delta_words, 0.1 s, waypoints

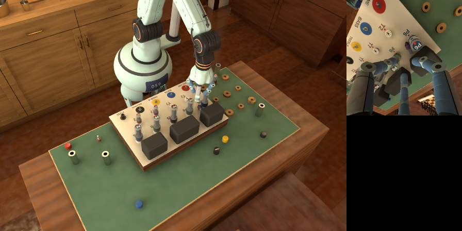R 127 810 798, -1 100 0, 73 1 -68, 40, tips 0 -28 147, 25 14 146, -24 14 147. Base. Camera 999, 2 77 64, 100 -3 0

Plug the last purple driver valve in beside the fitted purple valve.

R right 11 down 35 away 2 cw 7 tipright 1 open 1t500500500i500500500m500500500 B500500500
